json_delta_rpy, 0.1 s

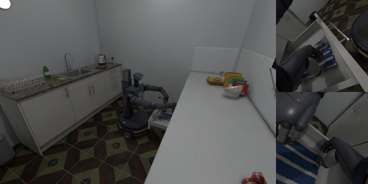R 615 87 478, 0 0 -100, -5 100 0, 28, tips 15 25 124, 21 68 125, 4 68 126, -12 69 121, -27 71 109. L 464 81 478, 0 0 -100, -5 100 0, 29, tips 15 -25 124, 21 -68 125, 4 -68 125, -13 -69 122, -28 -70 109. Base. Camera 876 -1533 1525, -42 81 -41, 89 46 -1

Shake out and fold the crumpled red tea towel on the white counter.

{"right": {"position": {"x": -1.0, "y": -1.7, "z": 10.3}}, "left": {"position": {"x": -0.5, "y": -1.5, "z": 10.4}}}
